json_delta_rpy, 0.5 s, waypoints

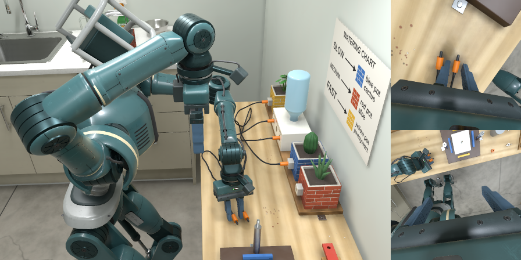R 296 -293 1301, 0 0 -100, 0 -100 0, 110. L 392 -129 869, 5 -23 -97, -97 -26 1, 25. Base. Camera 308 -950 1744, -2 83 -56, 100 0 -4

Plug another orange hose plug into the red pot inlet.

{"right": {"position": {"x": 0.0, "y": 0.0, "z": -0.1}}, "left": {"position": {"x": 0.0, "y": -0.2, "z": -5.9}, "grip": 0.00}, "base": {"forward": 0.1, "left": 0.0, "turn_left": 0.0}}
